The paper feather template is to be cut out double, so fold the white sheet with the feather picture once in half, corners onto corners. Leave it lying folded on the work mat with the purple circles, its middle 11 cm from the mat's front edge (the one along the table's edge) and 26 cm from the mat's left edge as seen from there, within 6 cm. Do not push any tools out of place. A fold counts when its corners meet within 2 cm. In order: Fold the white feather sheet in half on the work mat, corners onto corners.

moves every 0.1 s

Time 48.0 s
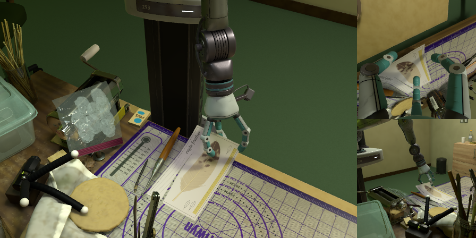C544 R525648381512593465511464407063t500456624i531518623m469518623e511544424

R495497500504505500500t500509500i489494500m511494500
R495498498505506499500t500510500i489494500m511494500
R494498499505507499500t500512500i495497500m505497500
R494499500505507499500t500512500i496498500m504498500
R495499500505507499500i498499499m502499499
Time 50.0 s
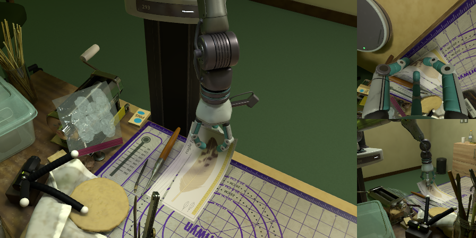C544 R518646381501600494476495403029t500479623i518511623m482511623e507547422

R499500501504500501500
R499500501504500501500
R499500501503500501500
R499500501502500500500
R499500501501500500500
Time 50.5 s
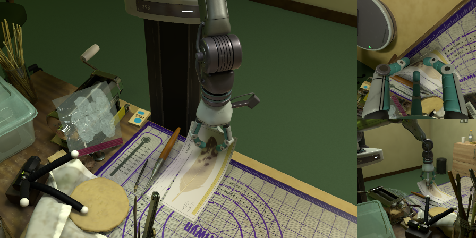C544 R518645381500600500476500403029t500479623i518511623m482511623e507549421

hold
hold
Rt500507500i509505500m507496500
Rt500518498i517510502m512493499
Rt500518497i521512502m512493498
Ri521512500m511493496
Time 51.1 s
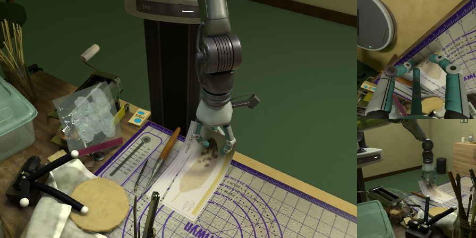C544 R518645381500600500476500403023t500493622i532519625m491505623e507549421

Ri522512497m507496497
Ri521512495
Ri521512492
Ri519511491
Ri515508492
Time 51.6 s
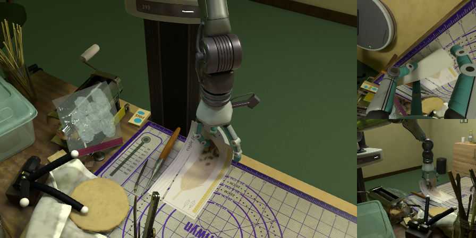C544 R518645381500600500476500403044t500496621i563537618m493504622e507549421

Ri510506495
Ri507504496
Ri506503496
R499500500i506503496
R499495500498500499500
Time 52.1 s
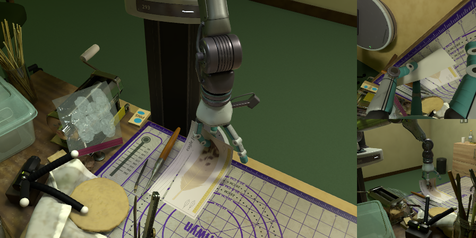C544 R518645381500600500476500403054t500495621i576544611m493504622e507549421

R498487499497500499500i503502498
R497477498495500499500
R496470496493500498500
R495463496491498498500
R495459496490494498500
